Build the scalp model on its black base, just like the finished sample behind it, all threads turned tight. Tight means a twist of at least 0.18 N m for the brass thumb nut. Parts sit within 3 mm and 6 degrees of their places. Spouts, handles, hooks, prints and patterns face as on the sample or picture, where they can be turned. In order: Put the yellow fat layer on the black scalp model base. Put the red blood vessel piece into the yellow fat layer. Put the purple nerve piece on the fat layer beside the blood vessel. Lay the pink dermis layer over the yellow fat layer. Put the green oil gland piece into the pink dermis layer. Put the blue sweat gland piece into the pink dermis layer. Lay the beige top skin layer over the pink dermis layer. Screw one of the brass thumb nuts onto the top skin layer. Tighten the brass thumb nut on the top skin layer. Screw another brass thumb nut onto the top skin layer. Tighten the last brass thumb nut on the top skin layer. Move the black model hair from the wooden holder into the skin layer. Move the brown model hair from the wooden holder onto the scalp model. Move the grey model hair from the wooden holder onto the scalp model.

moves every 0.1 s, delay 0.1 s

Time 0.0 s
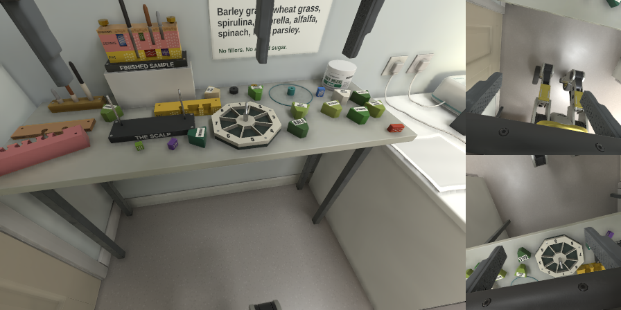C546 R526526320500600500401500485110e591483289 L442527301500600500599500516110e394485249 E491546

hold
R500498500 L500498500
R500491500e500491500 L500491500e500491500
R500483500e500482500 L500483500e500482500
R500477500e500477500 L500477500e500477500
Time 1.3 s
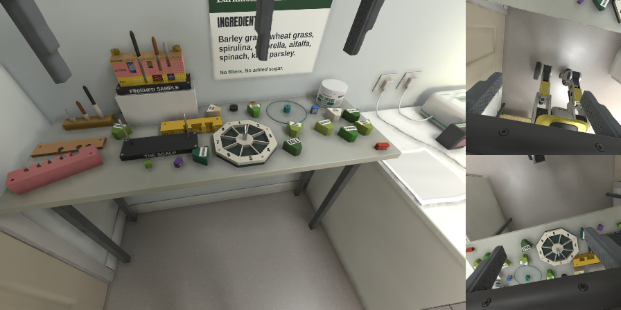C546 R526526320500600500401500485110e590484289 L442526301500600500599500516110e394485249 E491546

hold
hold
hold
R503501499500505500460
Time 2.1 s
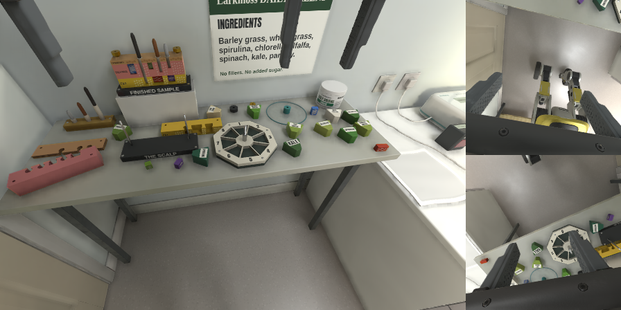C546 R531529319500600500400500510070e594484287 L442527301500600500599500516110e394485249 E491546

R526517494500546500500e521502481
R527518493500548500500e524510485
R528519493500548500500e526519490
R528519493500548500500e526524492
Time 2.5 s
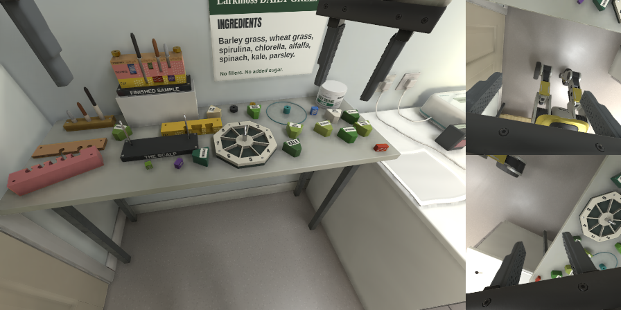C546 R542537316499600500429499570053e603486281 L442527301500600500599500516110e394485249 E491546

R528518493500548500500e524523490
R528518493500548500500e523524488
R528518493499549500500e522526488
R528518493499549500500e521530488
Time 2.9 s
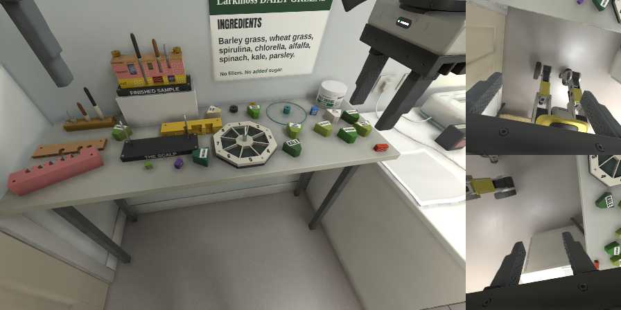C546 R554545313499600500493500600053e614497276 L442527301500600500599500516110e393485249 E491546

R527518493500548499500
R527519493500548499500
R528518493500548499500
R528518494500548500500
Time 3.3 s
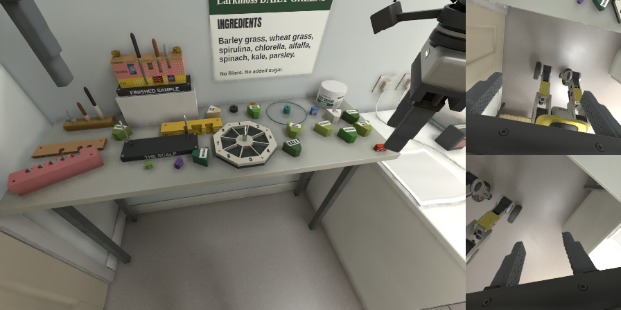C546 R566553310500600500560500580053e623509270 L442527301500600500599500516110e394485249 E491546

R527518494500548500500
R525517494500544500500
R521515494500538499500
R515510496500527499500
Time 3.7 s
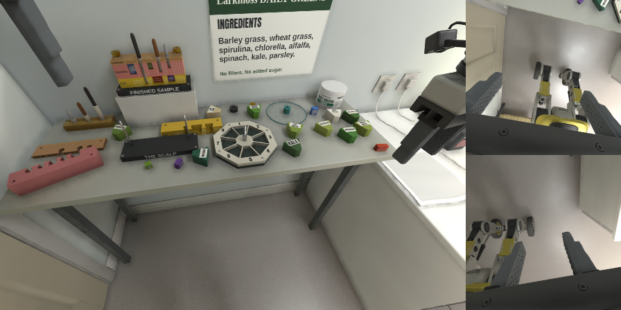C546 R577561307499600500597501524053e629524261 L442527301500600500599500516110e393485249 E491546

R510506498500517500500
R505503499500508500500
hold
hold
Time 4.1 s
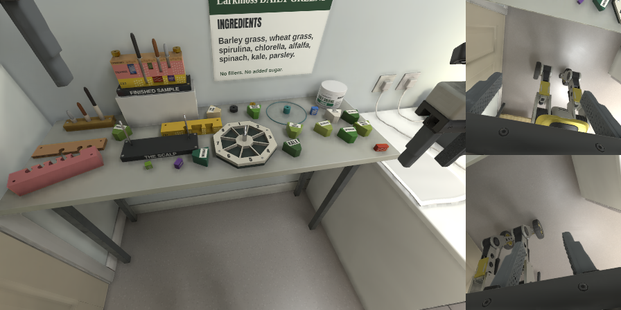C546 R581563306500600500600500502053e630530258 L442527301500600500599500516110e393485249 E491546

hold
B506500501
B516500502
B529500504
B540500506
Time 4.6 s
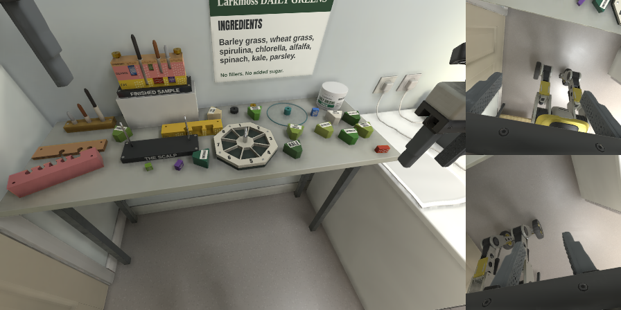C546 R581563306500600501600500503053e630530258 L442527301500600500599500516110e393485249 E491546

B549500507
B556501507
B561501508
B564501509
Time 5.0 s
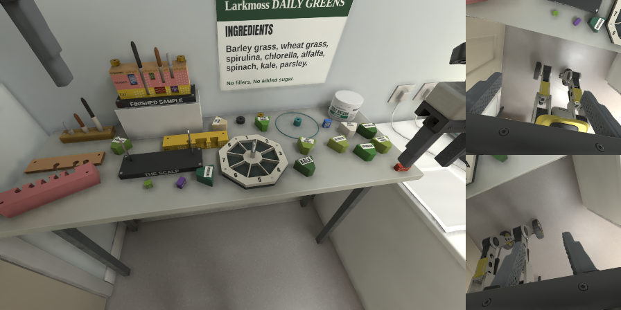C546 R581563306500600500600500503053e630529258 L442527301500600500599500516110e393485249 E491546

B566500510
B565500509
B561500509
B556501508
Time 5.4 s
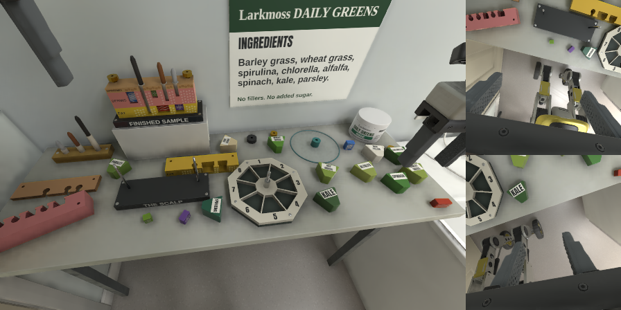C546 R581563306500600500600500503053e630529258 L442527301500600500599500516110e394485248 E491546

B549501507
B539500505
B529500504
B518500503
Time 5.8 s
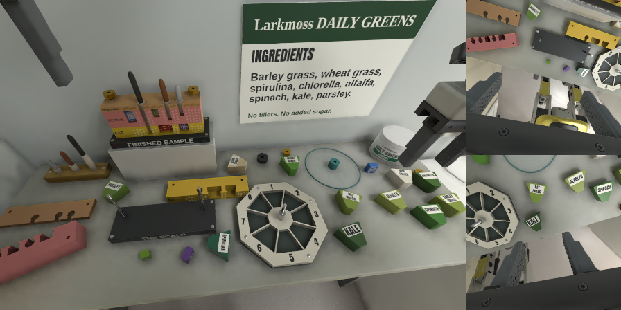C546 R581563306500600500600500503053e630529257 L442527300500600500599500516110e394485248 E491547

hold
hold
hold
hold
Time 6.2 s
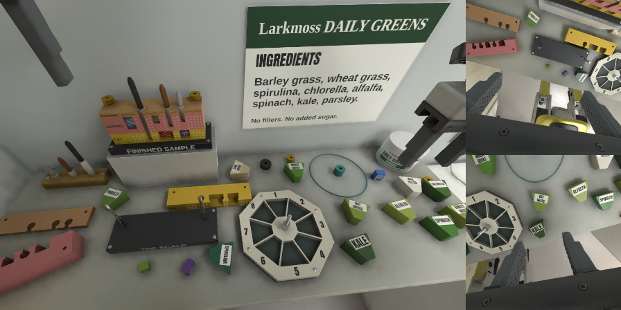C546 R581563306500600500600500503053e630529258 L442527301500600500599500516110e394485249 E491547

hold
hold
hold
E503502
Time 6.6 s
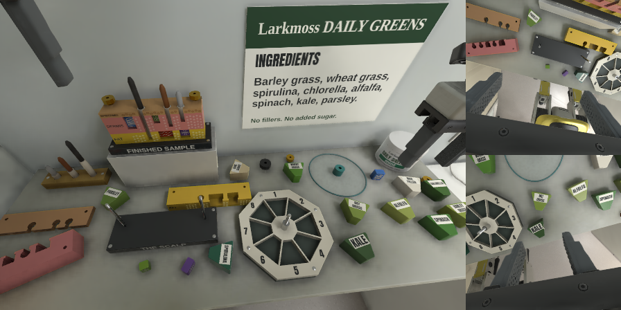C546 R581563306500600500600500503053e630529258 L442527301500600500599500516110e394485249 E491546

E518514
E540531
E555543
E550539
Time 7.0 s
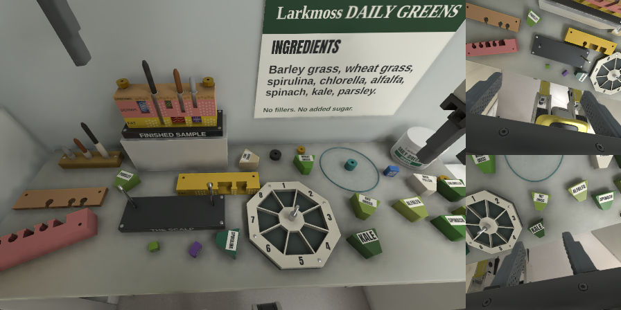C551 R588562299500600500600500493053e632528246 L449526307500600500600500506110e396483260 E497551

hold
hold
hold
hold
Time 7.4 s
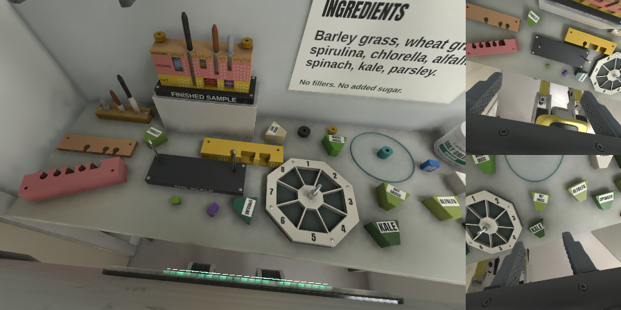C557 R596560288500600500598500479053e633526229 L460524315500600500600500492110e401482276 E505557

hold
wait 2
R506505497 L506508501500505500500
R514511493 L514517503500511500500
R526520486e497527473 L524530505500519500500
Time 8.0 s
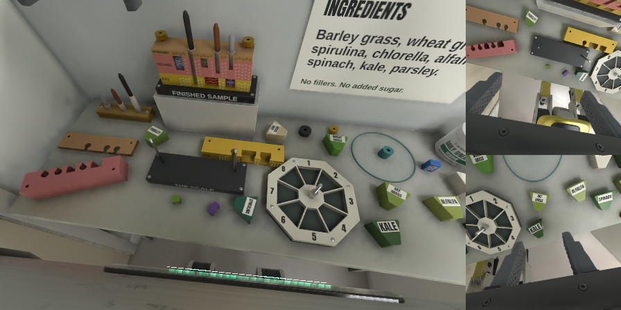C557 R598561287500600500598500479053e633527228 L462526316500600500599500487110e401482277 E505557

R537528481e493529461 L532541507500525500460
R544533476e488523455 L537547508500529500460
R547535475e486511454 L539548508500530500472
R548535474e485504458 L538549508500531499500
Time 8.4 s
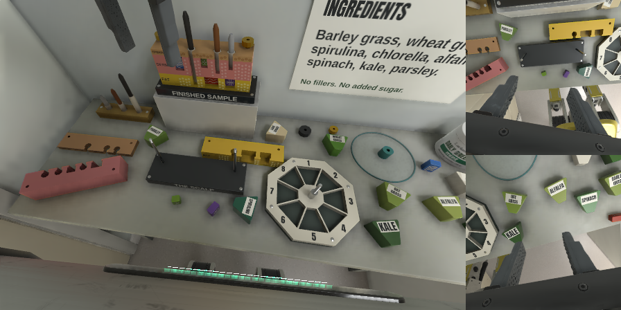C557 R614574279499600500598501479053e630539213 L476544319500600499587500451067e409485288 E505557

R549535474e485506465 L538549508501531499500
R548536475e486508473 L538548508501531500500
R548537475e489506481 L539549509500530500500
R548536475e492503487 L539549509500530499500
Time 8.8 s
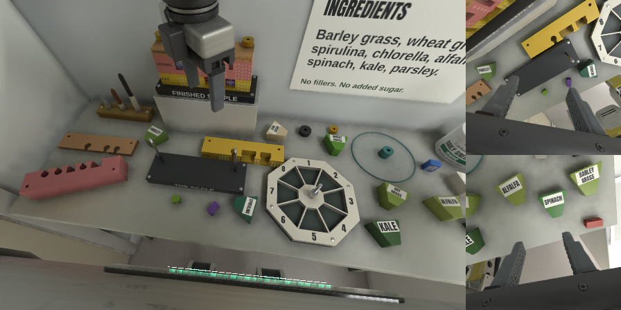C557 R636589267500600500598500479053e623541198 L492565322499600500556500417067e423492301 E505557

R546535476e495503493 L538549509501531499500
R540531479e498503498 L537549509501530500500
R532526483e500503501 L537549509500529500500
R519521490 L533551508500526499500
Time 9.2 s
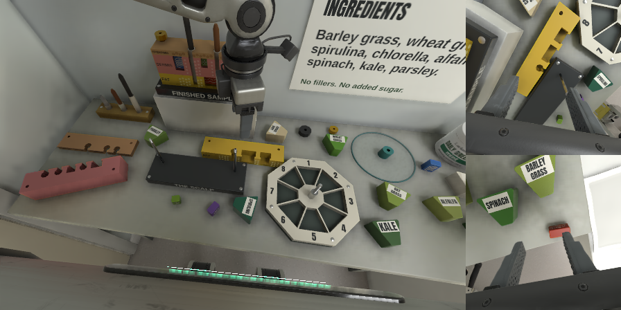C557 R654603257500600500598500479053e621542194 L509586326499600499514499401067e440505311 E505557

R508517496 L527551506501522499500
R502510500 L516540504501514500500e524526503
R501505501 L507526503501506500500e514515501
R500502501500501500500 L502514503e504506500
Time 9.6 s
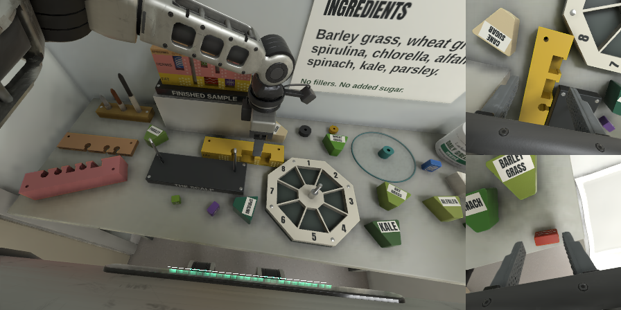C557 R658610256500600500598500479053e621543194 L518605327499600499486499401067e454519314 E505557

L500507501e500503500
L499502501500500500500
R500500500
hold
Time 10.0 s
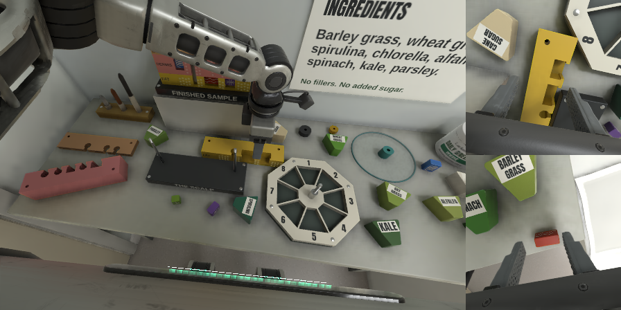C557 R658610256500600500598500478053e621543195 L519608328500600500486500401067e455521315 E505557

hold
L500505500
L500510501
L500514500
L501516500
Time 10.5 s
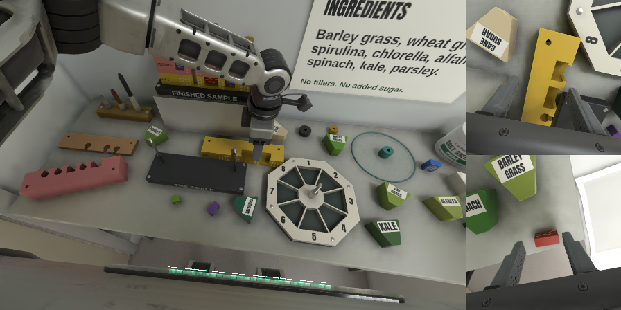C557 R658610256500600500598500478053e621543195 L518611328500600500486500401067e455523315 E505557

L501513500
L500509500501499500500
L499505500
L500503499500500500460
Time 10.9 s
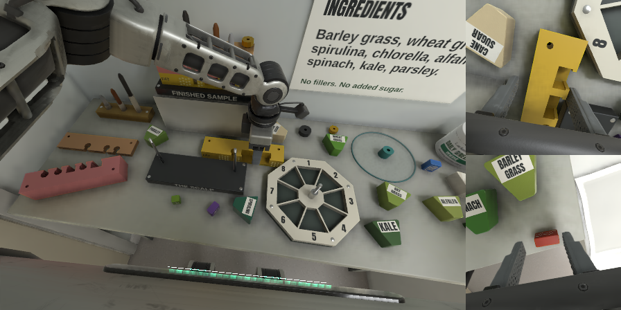C557 R658610256500600500598500478053e621543195 L519616328500600500487500401067e456526315 E505557

L500501500500500500460
L500501500500501500460
L500501500500501500490
L500501500500500500490
L500501500500500500490
